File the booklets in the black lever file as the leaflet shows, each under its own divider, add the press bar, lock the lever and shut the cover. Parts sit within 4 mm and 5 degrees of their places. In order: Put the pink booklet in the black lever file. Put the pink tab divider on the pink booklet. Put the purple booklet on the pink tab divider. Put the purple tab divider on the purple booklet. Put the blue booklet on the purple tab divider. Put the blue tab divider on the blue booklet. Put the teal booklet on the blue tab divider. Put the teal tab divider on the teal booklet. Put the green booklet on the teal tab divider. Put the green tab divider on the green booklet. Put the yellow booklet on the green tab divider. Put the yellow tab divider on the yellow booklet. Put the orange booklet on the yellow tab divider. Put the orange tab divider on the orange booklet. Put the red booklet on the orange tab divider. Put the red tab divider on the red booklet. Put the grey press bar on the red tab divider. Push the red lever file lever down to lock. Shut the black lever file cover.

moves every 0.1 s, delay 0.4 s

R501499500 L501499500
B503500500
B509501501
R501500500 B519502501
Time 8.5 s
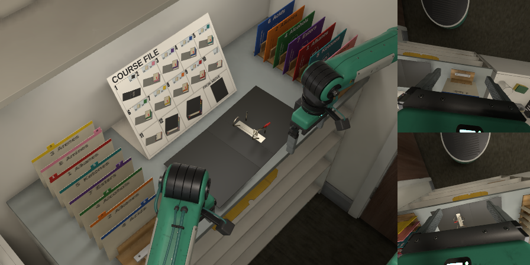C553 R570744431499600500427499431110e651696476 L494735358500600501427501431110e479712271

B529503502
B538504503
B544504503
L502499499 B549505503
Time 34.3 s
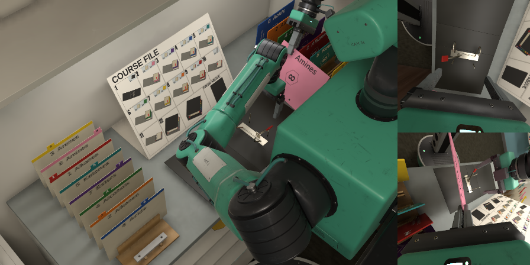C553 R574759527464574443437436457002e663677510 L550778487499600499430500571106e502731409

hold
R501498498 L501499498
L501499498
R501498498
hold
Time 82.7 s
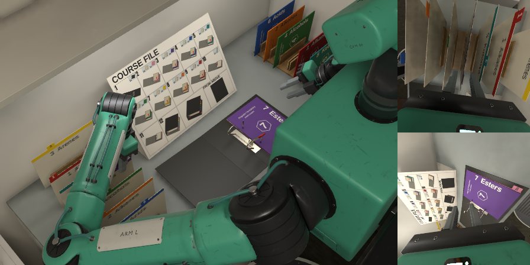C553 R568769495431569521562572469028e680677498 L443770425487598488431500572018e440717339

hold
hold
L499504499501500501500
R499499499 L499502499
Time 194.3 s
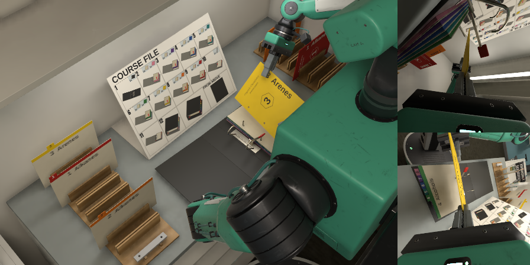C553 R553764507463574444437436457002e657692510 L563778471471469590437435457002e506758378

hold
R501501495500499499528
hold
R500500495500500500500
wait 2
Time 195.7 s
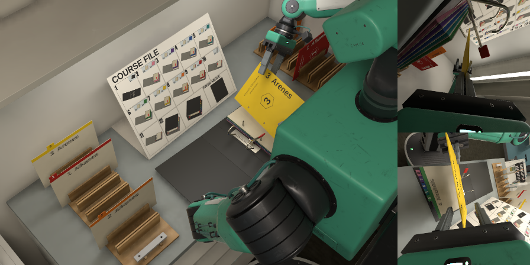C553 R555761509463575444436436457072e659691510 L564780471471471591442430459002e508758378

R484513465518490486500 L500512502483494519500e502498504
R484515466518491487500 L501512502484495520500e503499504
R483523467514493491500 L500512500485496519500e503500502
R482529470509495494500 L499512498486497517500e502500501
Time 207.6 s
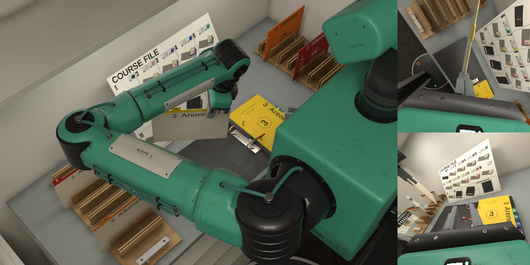C553 R565761466409519536540524589028e668701502 L512739448480598505501495600000e450686394

R478500502 L525512522
R484500502 L512506511
L504501503
L500499499501500500500
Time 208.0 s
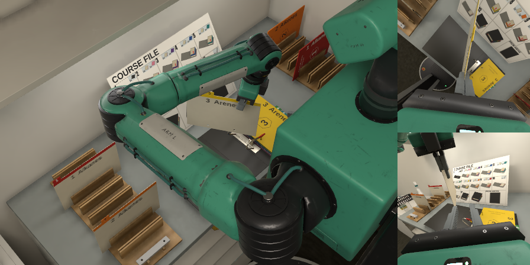C553 R562760460405510529529500596028e663704504 L533747462483598504526501596000e467690410

L500499498
hold
R500500499
hold
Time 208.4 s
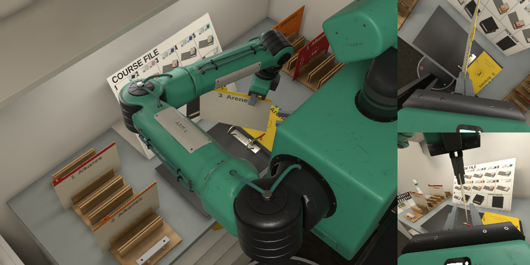C553 R557761461405510528528498596028e661706504 L538750467483598504527501596000e471691413

R500501499
hold
hold
hold
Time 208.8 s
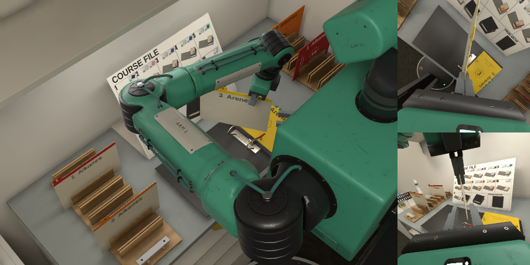C553 R557761462405510528528499596028e661706504 L538750467483598504527500596000e471691412

R488500502
R476501505500499500490
R471502507
R474502506500500500472
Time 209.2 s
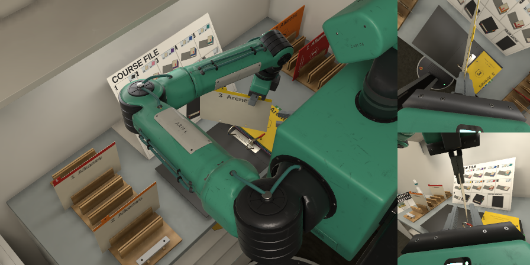C553 R557761462405510528528499596028e661706504 L538750467483598504527500596000e471691412

R485500503
hold
R501499498500500500500
hold
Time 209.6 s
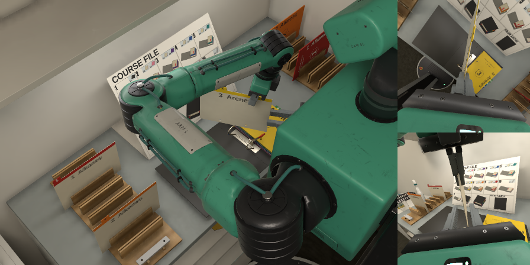C553 R548762465404510528528499596028e655709506 L537750467483598504527500596000e471691412

hold
hold
hold
hold
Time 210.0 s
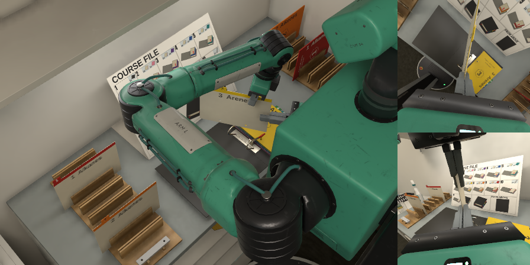C553 R545762465404509528528499596000e654710506 L538750467483598504527500596000e471691412

hold
L500499499500500500530
L500499499
hold
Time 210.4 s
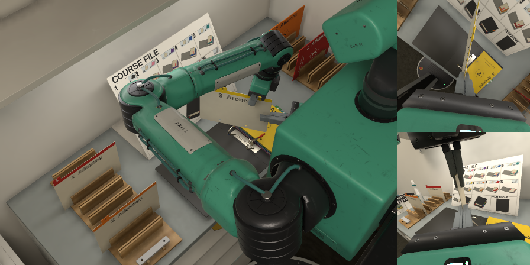C553 R545762465404509528528500596000e654710506 L538750467483598504527500596000e471691412

hold
hold
hold
L500497498501500500540
L500485498501500500540
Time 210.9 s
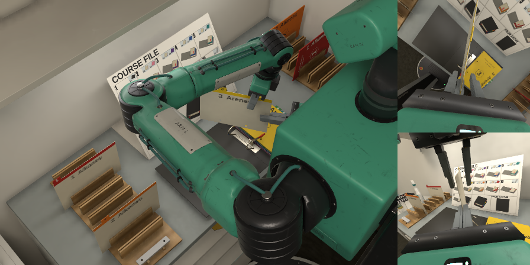C553 R545762465404510528528499596000e654710506 L538750467483598504527500596030e471691412

R501499499499500500500 L500473499500500500540
R506500502495502502500 L500470499500500500540
R512502506491504505500e504496500 L500474498500500500536
R519505511486506507500e509495498 L500484498
R524506514481508508500 L500494498
R528507516479509509500
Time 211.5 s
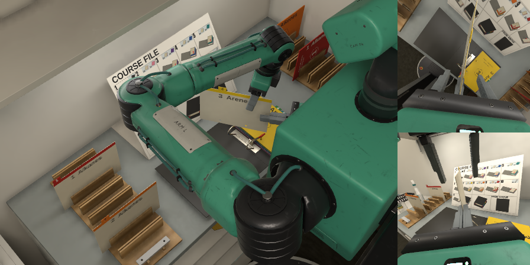C553 R546762465404510528528501596000e655709506 L538743467483598505527500596084e470687413

R529507516478510510500 L501500499500501500500
R528508516478510510500 L502505501500503500500
R526508515478509511500 L504512503500505499500
R521511511479509512500 L505518505501507498500
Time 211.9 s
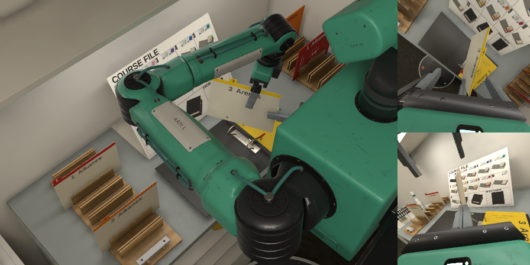C553 R554765471407507535536526590000e660707504 L538737467483598505527500596110e470685413

R516515506479509513500e495511498 L507523507501510497500
R509519500479509514500 L508528509501512497500
R504521496480509515500 L510530511502513497500
R503522494480509515500 L510532511502513497500
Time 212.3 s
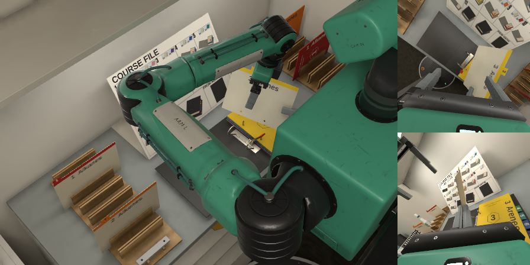C553 R566768478411505545540558571000e665706502 L539741468484599506532500595110e471687413

R504522494481509515500 L510532510502512496500e508515501
R504522495481509515500 L510532509501509497500
R503523494481508515500 L510532509501507498500
R501522494482506514500 L509528508
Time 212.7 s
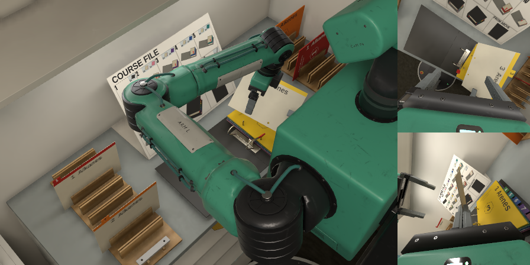C553 R569776478416502554533581548000e661713501 L542752473489599509546497589110e473692414

R499520494484504514500e489518492 L507524506
R497515495487502511500e490513495 L506517504
R497510496491501508500 L504513502
R498505497496500504500 L502506501
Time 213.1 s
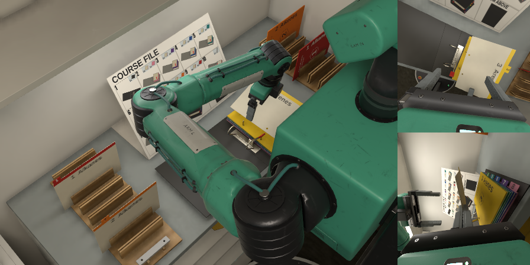C553 R571786476423500564517597520000e657725496 L546766477495599511558494581110e477699414

L501502499
hold
hold
R500499499500500500500
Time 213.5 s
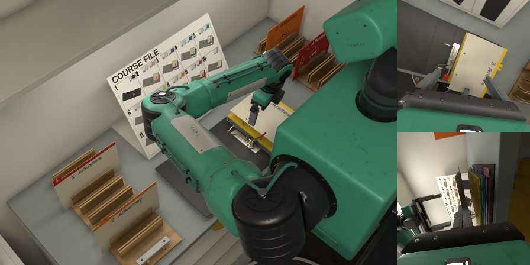C553 R570793475425500566500600500000e653731493 L549774480495599511559494581110e481704415

hold
R498499499
R493499499501500500500
R492499499501501499500
R495500499500501498500
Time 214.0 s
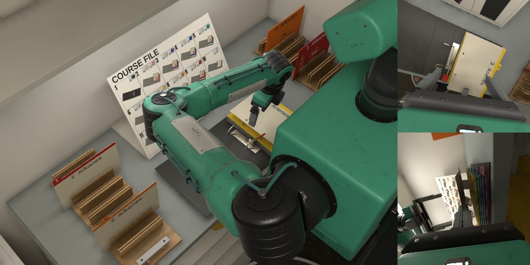C553 R570793475425500566499600499000e653731493 L549775480495599512558493581110e482704415

R499501499498500497500
R500502499496500496500
R500502499496500496500
hold
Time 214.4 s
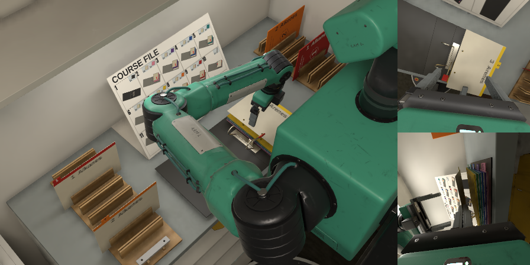C553 R567794475426501567500600499000e652732492 L549775480495599512558493581110e482704415

R500500499
hold
hold
hold
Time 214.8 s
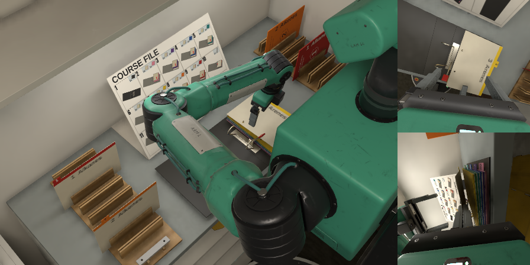C553 R567795475426507567505600495000e653731493 L549775480495599512558493581110e482704415

hold
R500498499
hold
R500498499
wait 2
R500501499
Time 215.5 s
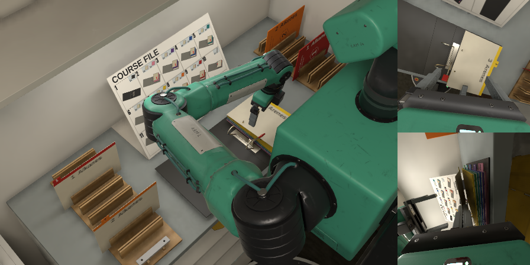C553 R567795475426507567505600495000e653731493 L549775480495599512558493581110e482704415

R500502499500500500514
R500502498500500500507
hold
hold
hold
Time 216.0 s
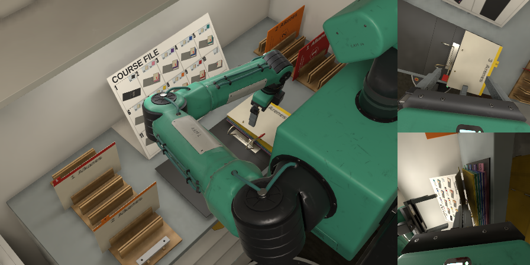C553 R567795475426507567505600495000e653731493 L549775480495599512558493581110e482704415

hold
hold
hold
R502499498 L500499498501500500460
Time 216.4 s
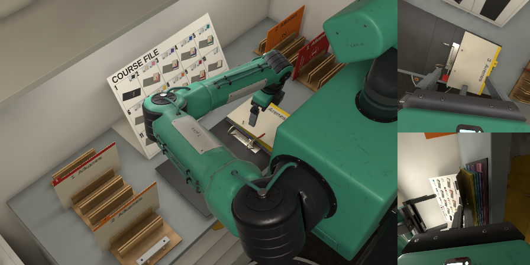C553 R567795475426507567505600495004e653731493 L549775480495599512558493581110e482704415

R509497491 L499498496502498499460
R518494483500500500505 L497498493504496499460
R523491478e509498497 L495498490506494498460
R522489480500500499526 L495498488507492498467
R515489491497498496500 L493498486508490497500
R508490505493496492500 L492498484509489496500
R506488514488494488500 L491498483510488496500
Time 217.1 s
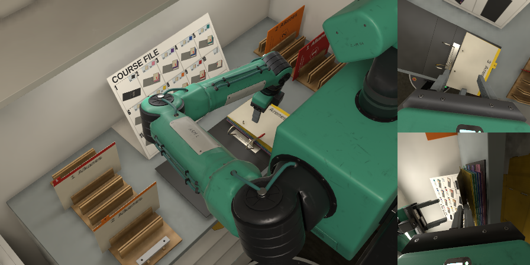C553 R571794472426508567505600494004e655731492 L548775479495599514556491582061e480704414

R506485518484493485500 L491497483511488497500
R505481525482493483500 L491497482511488497500
R502480531481494482500 L491497482510488497500
R496479538482497483500 L491497483510488497500
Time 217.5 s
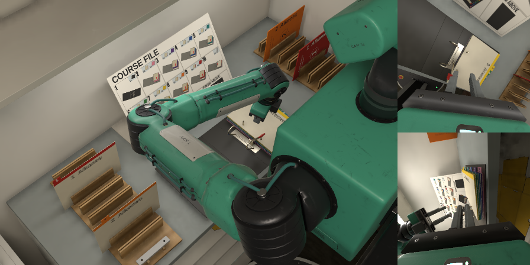C553 R578790469424519563514598487028e662720496 L545774473497596527542477588028e470708405

R490479541483500485500 L492498484509489497500
R489480540485502487500 L492498486509490497500
R490483533487502490500 L494498488507492497500
R492485531488502491500 L494497489507492498500
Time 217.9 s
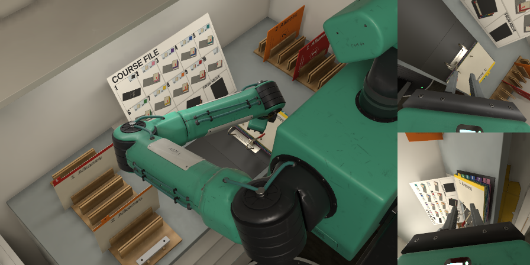C553 R580784479427548549536587468030e672698500 L541773467496592539526463589028e465712399

R493485530488502491500 L494497489506492498500e495506489
R492485531488502490500 L494498489506493498500
R492485530489501490500 L494498489507493498500
R492485531489501489500 L494498488507492498500
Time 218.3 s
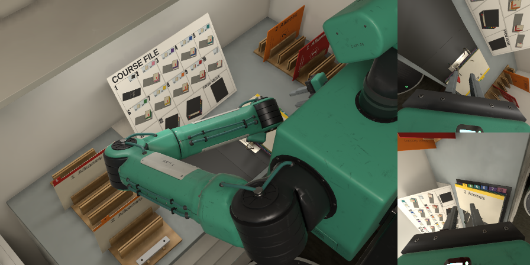C553 R575775497440572535551568448030e680679498 L538773461493586550510451586028e460718390

R492485540489502487500 L493497485508490498500
R492485548490503484500 L491497484509489497500
R492487554492503482500e465502524 L490497483510488496500
R493490557495502480500 L489497482511488497500
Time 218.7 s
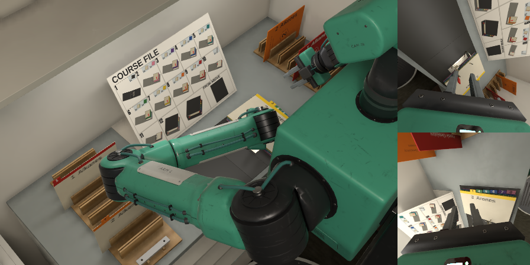C553 R572769511452584523558551436030e679677499 L535772457489581557499442582028e458721384

R496493561500501479500 L490497482510488497500
R498496562503501478500 L491497483509489497500
R499497562504501478500 L493497486508491498500
R500498559505501479500 L494497488507492498500
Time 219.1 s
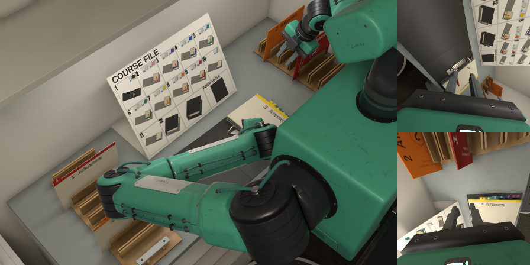C553 R570764529470594513564530429030e671678505 L532771451484575564486434574028e457726377

R500499549505500482500e451502514 L495498490505494498500
R500499535504500487500e463500509 L496498493504496499500
R501498518503500493500 L499499495e500500500
L500499497501499500500
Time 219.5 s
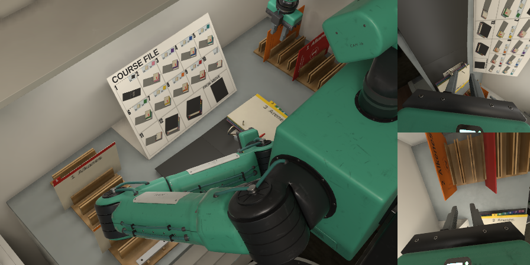C553 R568762556499599513569510428030e651679515 L528770445476567571472426561028e457732368

R501499499
hold
hold
hold
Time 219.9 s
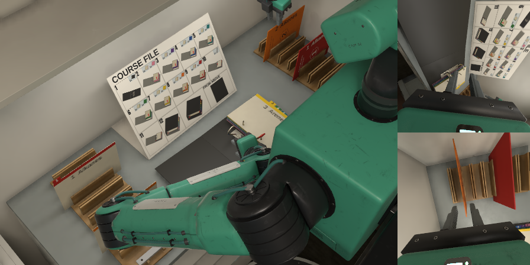C553 R568761572518597517570500429030e637679519 L526770442473563573467423555028e457734365

hold
R500499498
hold
hold
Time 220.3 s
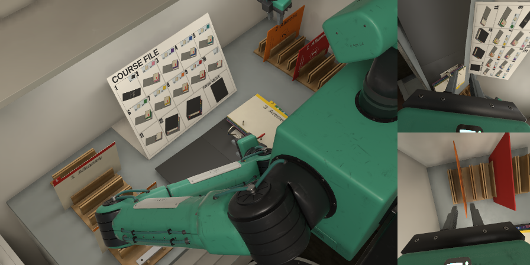C553 R568761572518597518570500429030e636679519 L526770442473563573467423554028e457734365

hold
R502513500
R504527502501500500489
R505533503
R505529503500500500478
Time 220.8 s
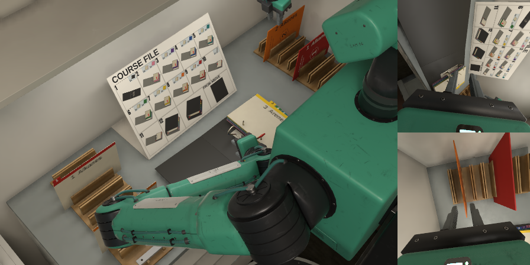C553 R568761572518597518570500429030e636680519 L526770442473563573467423554028e457734365

R503517501
R502506499
hold
hold
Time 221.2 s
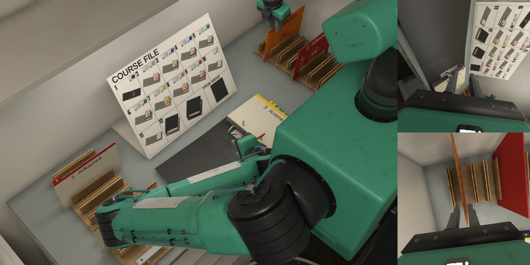C553 R569773573519597519570500428009e635683519 L526770442473563573467423554028e457734365

hold
hold
hold
R501503499
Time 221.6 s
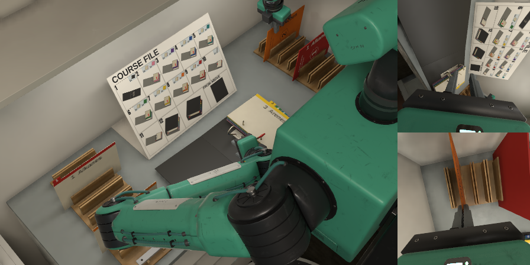C553 R570774573519597518570500428002e633685519 L526770442473563573467423554028e457734365

R502489499501500501500
R502471498502500502500
R504452495505500505500e526478497
R507445490509499508500
R513449485514499514500
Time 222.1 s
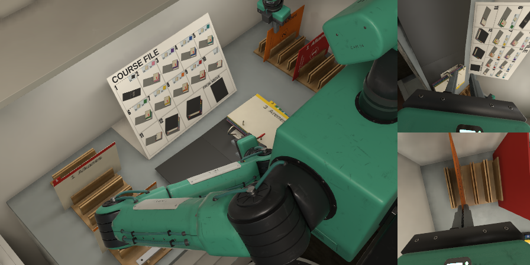C553 R570774573519597518570500428002e633685519 L526770442473563573467423554028e457734365

R517459481517500518500
R519463479519501520500
R518464476518501518500
R512468464511506511500
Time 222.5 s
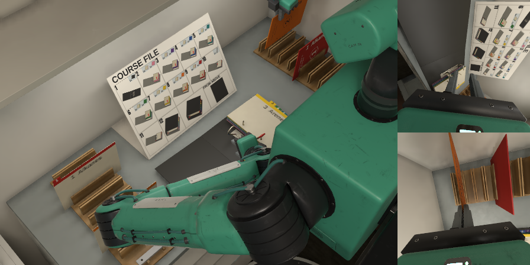C553 R573754571507595530569517430002e651677516 L526770442473563573467423554028e457734365

R505474450501512504500
R497481442492517496500
R494487438485519491500 L499500499
R493491440482520490500e466497521
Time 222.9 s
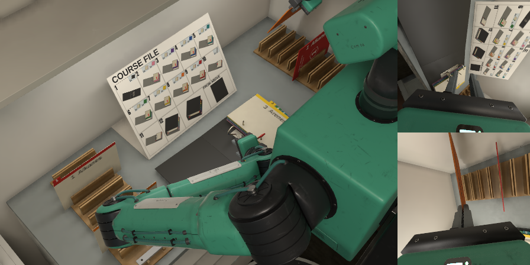C553 R580741562487585551560548436002e671674506 L527769442473563573467423554028e457734365

R494492445482520490500e466496520
R494494452481521492500e467496518
R494497460481521494500 L502500498501500500500
R493499470481521496500 L508501501505500499500
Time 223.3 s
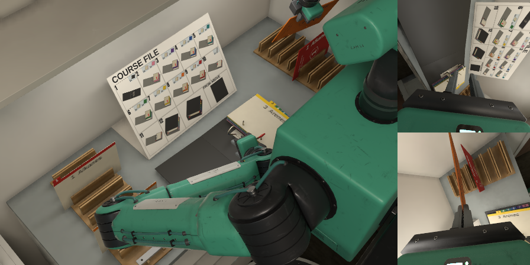C553 R578733536506592538542532415002e668673508 L526770442473563573467423554028e457734365

R493501478481522498500 L515504504511499497500
R493503482481522499500 L523507506518498494500
R492503483481522500500 L530509507523498493500
R492503484481522500500 L534510508525498492500e528526495
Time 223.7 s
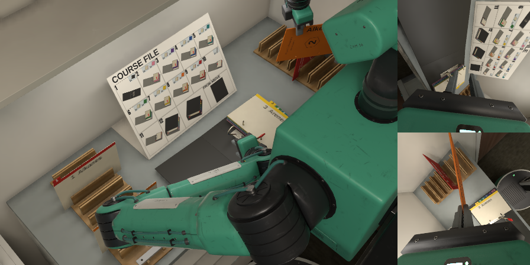C553 R576732519521598508515505401002e657672513 L528770443473561574466422552028e458735365

R491504485482521501500 L535509508526498492500e530524499
R489509487484522503500 L534510507527498492500e533524500
R487515490486523504500 L534510507526499492500e536523502
R486520492487524506500 L534509506526499492500e539521505
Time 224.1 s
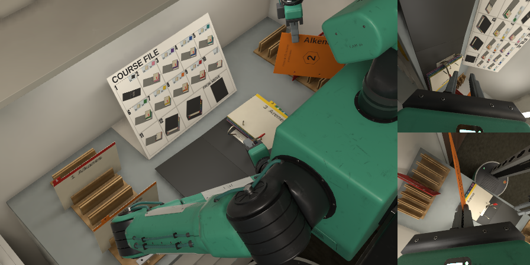C553 R573734513519596479487481403002e655674514 L537773446475543587459414530028e465743363

R486523493489525508500 L534509506526498492500e544520509
R486525495490525508500 L533509505526498492500e547517511
R484526495490524508500 L532508505525499492500e548514513
R481531494491522508500 L526505507521499493500
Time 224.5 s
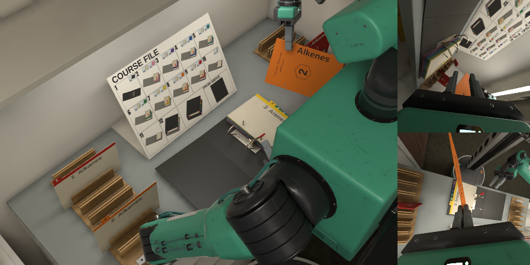C553 R568739509503588453459458419002e656676514 L552778450476510596448415496028e479753363

R479535494493518507500 L516502510515499495500
R479535493495511504500 L504497516508499497500
R482530494 L496494519503500499500
R489517495 L495495513
